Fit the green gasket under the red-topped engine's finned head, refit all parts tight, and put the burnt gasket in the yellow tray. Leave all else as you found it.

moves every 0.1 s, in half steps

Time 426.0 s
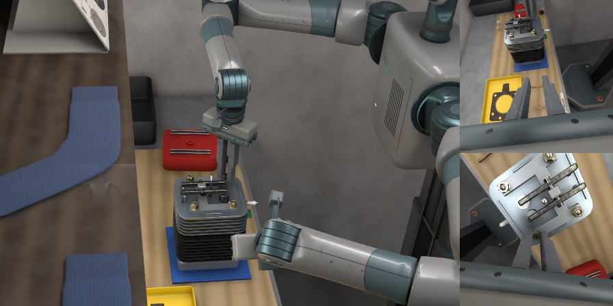C536 R515793634500600500421500561016e508715719 L528769542489571570599500515024e617718471

R503498507500612498500
R503498507500582498500
R503498507500564498500
R503498507500556500500
R503498507502552500500
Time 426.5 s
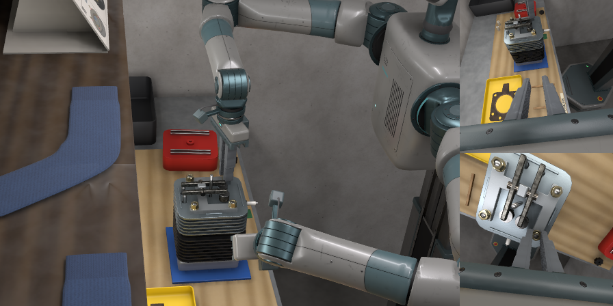C536 R515793634500600499463501593016e509716719 L528769542489571570599500515024e617718471

R503498505502550500500
R503498505500550500500
R503498505500550500500
R503498505500550500500
R503498505500550500500
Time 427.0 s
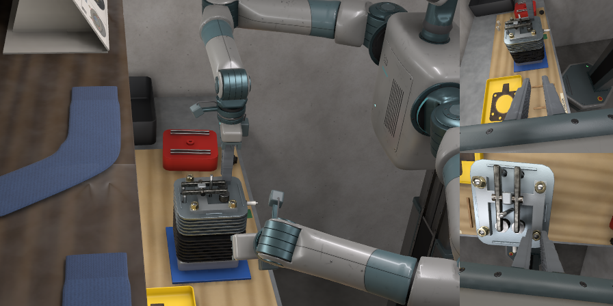C536 R515793634500600499495501600016e509717719 L528769542489571570599500515024e617718471

R503498505500552498500
R502498502500496500500
hold
hold
hold
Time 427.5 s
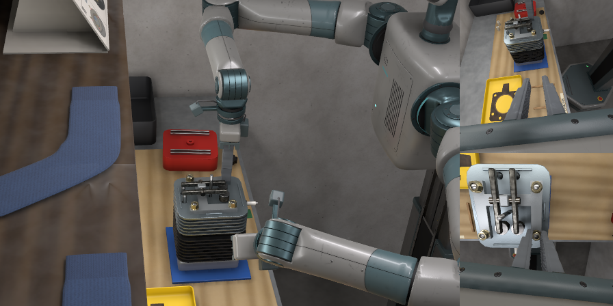C536 R515793634500600499498501600016e509718719 L528769542489571570599500515024e617718471

hold
R502498502500514500500
R502498502500532500500
R502498502500534500500
hold
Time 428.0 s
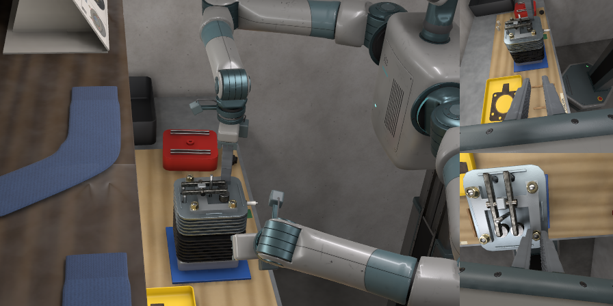C536 R515793634500600500509500600016e509718719 L528769542489571570599500515024e617718471

hold
hold
hold
hold
R502498502500504502511
hold
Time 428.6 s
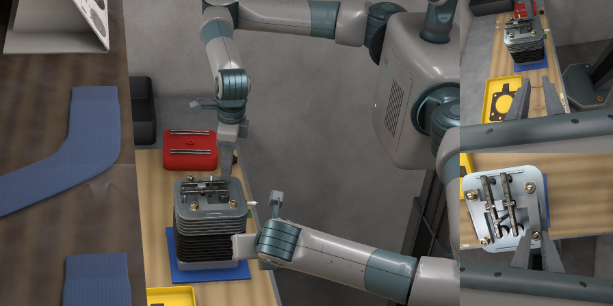C536 R515793634500600500512500599028e509718719 L528769542489571570599500515024e617718471

hold
hold
hold
hold
R504478503
R503454505498498500500
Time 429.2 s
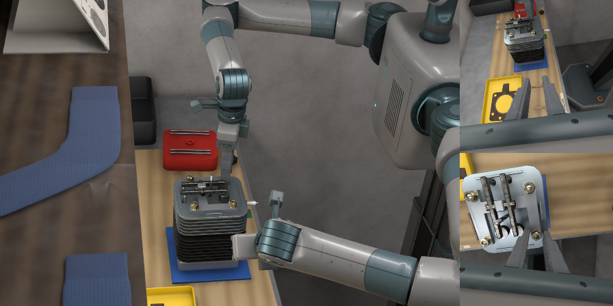C536 R515792634499600500513501599028e509718719 L528769542489571570599500515024e617718471

R501420508498488500500e501446508 Le494504501
R498400516500472500500
R493408535500442500500
R489434557500412500500
R481472584500390498500
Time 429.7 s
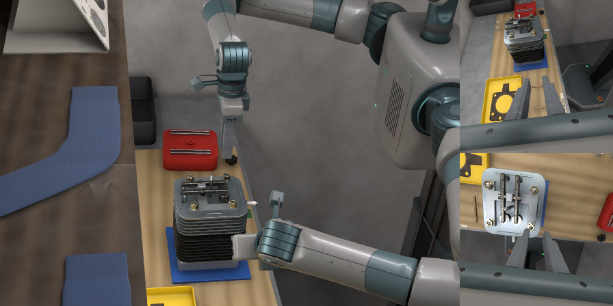C536 R514777639499600499482501598028e510708724 L528769542489571570599500515024e617718471

R476500606500378500540
R472522619500374500540
R469536625500374500540e547524613
R470544627500374500540
R471550625500376500540
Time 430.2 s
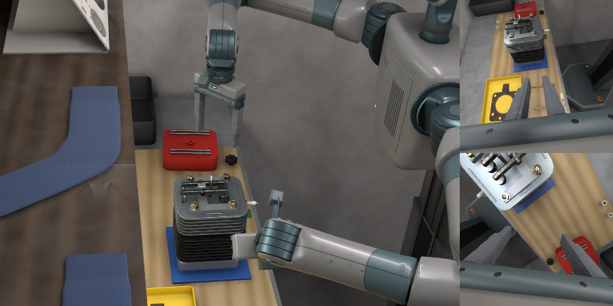C536 R508781659501600499420501560102e518711744 L528769542489571570599500515024e617719471

R471552625500376500526
R471556623500376502500
R471558623500376502500e562524584
R469560621500376502500e562518580
R471560621502378502500e558514568
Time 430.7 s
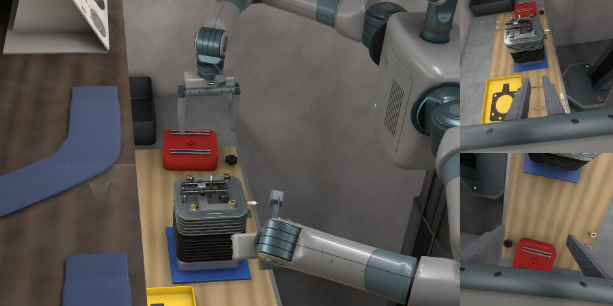C536 R502793685501600499404501473128e530716763 L528769542489571570599500515024e617718471

R472560619502380502500
R472556617500380502500
R472558617500382500500
R470558617500382500500
R470562619500382500500
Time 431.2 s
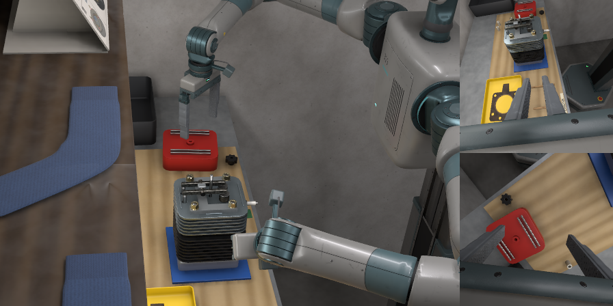C536 R496803705501600500445500417128e542719775 L528769542489571570599500515024e617718471

R470568619500386502500
R472578613500400502500
R477584598502422502500e527518520
R485578569502450502500e509518505
R492562537
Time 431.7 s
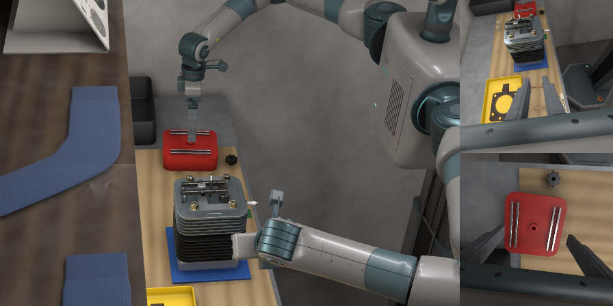C536 R491820726501600500506500400128e549723781 L528769543489571570599500515024e617718471

R498538516
hold
hold
hold
hold
hold
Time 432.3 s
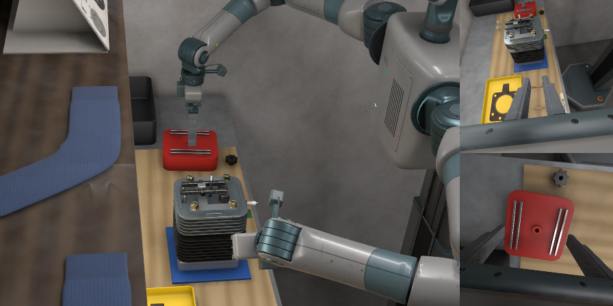C536 R490823727500600500508500400128e549724781 L528769542489571570599500515024e617718471

hold
R503498496
hold
hold
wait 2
R500512500500502500500
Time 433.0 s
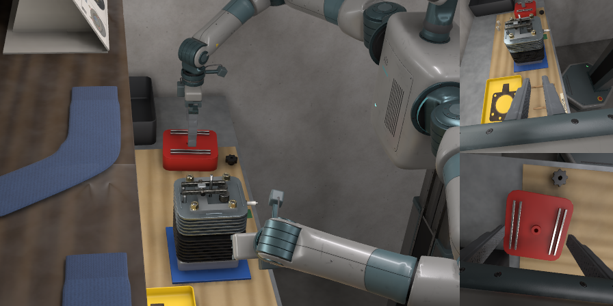C536 R491823726500600501508500400128e549724780 L528769542489571570599500515024e617718471

R500526500498504500500
R500542500
R500548500
R502544502500502502500
R502536502
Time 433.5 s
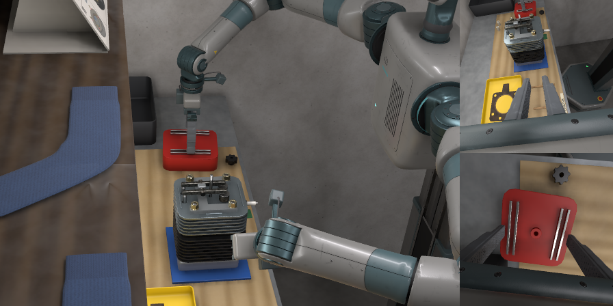C536 R490830726501600500507500400128e547728779 L528769542489571570599500515024e617718471

hold
hold
R502502500
hold
R502500500500500500460
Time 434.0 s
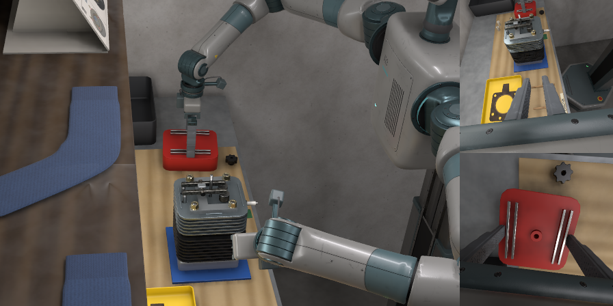C536 R490833726500600500506500400128e547729779 L528769542489571570599500515024e617718471

R502498500500500500460
R502498500500500500460
R502498500500500500490
R502498500500500500490
R502498500500500500490
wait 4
R502478500
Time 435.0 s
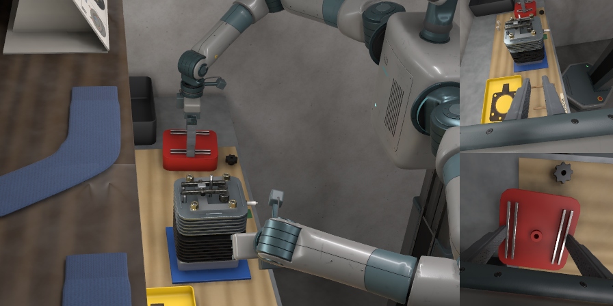C536 R490833726500600500506500400121e547729779 L528769542489571570599500515024e617718471

R503456496
R503422478
R509396457
R513378427500498500500e476458486
R517374405e465458476
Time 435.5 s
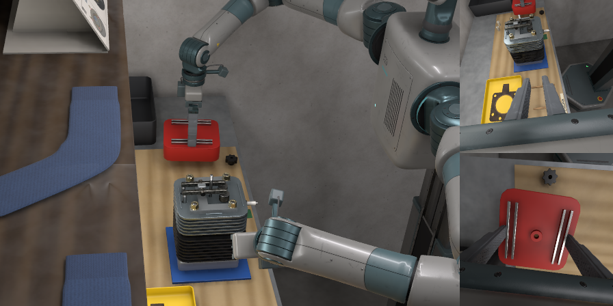C536 R491818720500600500506500400121e547724779 L528769543489571570599500515024e617718471

R517378389e453460464
R518384383500496500500e446464455
R519386379e439464446
R521388380500496500500e435460437
R521388378498496500500e433456435
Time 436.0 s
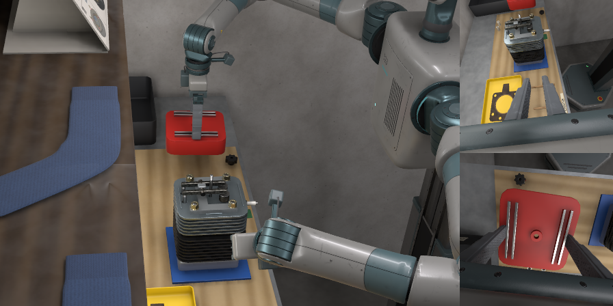C536 R494799700500600500508500400121e537717771 L528769542489571570599500515024e617718471

R521388378498496500500e434452427
R521388378498496500500e435448421
R521388378500496500500
R521394376500494502500
R522398372
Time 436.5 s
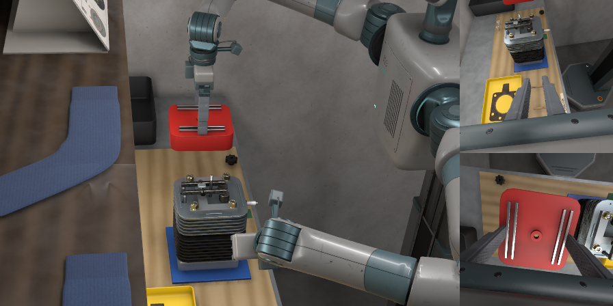C536 R498776673500600500511500401121e525707756 L528769542489571570599500515024e617719471

R523410366
R524424360498496500500e440456375
R525440352e444458366
R525454348498496500500e448468354
R526466344498496500500e454474349
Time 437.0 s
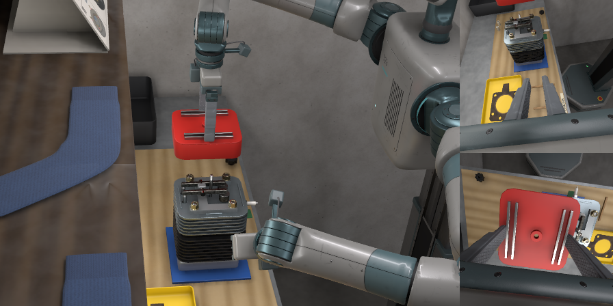C536 R502764645500600500513500401121e514698733 L528769542489571570599500515024e617718471

R526478344e462482351
R524498356e471492360
R523518378
R517546418500498502500
R511568453
